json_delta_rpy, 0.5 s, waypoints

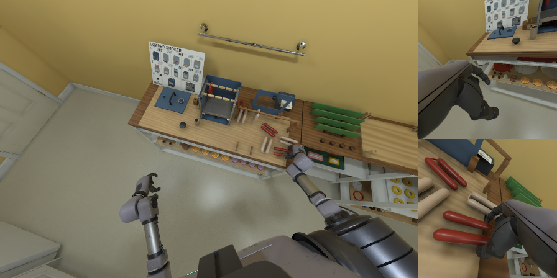R 269 -606 27, 1 -1 -100, 63 -78 2, 36, tips 15 12 124, 24 82 126, 5 43 74, -11 40 65, -27 38 59. L 362 237 126, 2 -27 -96, -99 -13 1, 36, tips 15 -11 124, 24 -81 126, 5 -43 74, -11 -40 66, -27 -38 59. Base. Camera 213 -19 935, 34 -12 -93, -33 -94 0

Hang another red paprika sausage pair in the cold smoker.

{"right": {"position": {"x": 0.0, "y": -0.3, "z": 0.3}, "rotation": {"roll": -0.4, "pitch": -0.5, "yaw": -0.5}, "grip": 0.21, "thumb": {"thumb_x": 0.0, "thumb_y": 2.0, "thumb_z": -0.5}, "index": {"index_x": -0.9, "index_y": -5.9, "index_z": -1.0}, "middle": {"middle_x": 0.0, "middle_y": 0.0, "middle_z": -1.5}, "ring": {"ring_x": 0.0, "ring_y": 0.0, "ring_z": -1.5}, "little": {"little_x": 0.0, "little_y": 0.0, "little_z": -0.8}}, "left": {"position": {"x": 0.1, "y": 0.0, "z": 0.1}, "thumb": {"thumb_x": 0.0, "thumb_y": 0.8, "thumb_z": 0.0}, "index": {"index_x": -0.4, "index_y": 0.5, "index_z": 0.0}, "middle": {"middle_x": 0.0, "middle_y": -0.1, "middle_z": -0.7}, "ring": {"ring_x": -0.2, "ring_y": 0.1, "ring_z": -0.8}, "little": {"little_x": -0.2, "little_y": 0.0, "little_z": -0.3}}, "base": {"forward": 0.2, "left": 0.2, "turn_left": 0.0}}
